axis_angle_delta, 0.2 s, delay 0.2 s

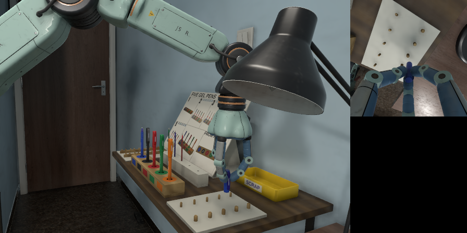R 474 -318 103, -1 1 -100, -22 -98 -1, 7, tips 0 -12 146, 11 6 146, -9 5 146. Base. Camera 31 -698 309, 60 79 -13, 79 -61 2

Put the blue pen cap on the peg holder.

position: 0.0 0.1 -2.2; rotation: -0.77 -0.43 0.48 0.6; gripper: 0.0; thumb: 0.0 1.0 -0.5; index: -1.1 -0.6 -0.7; middle: 1.2 -0.8 -0.7
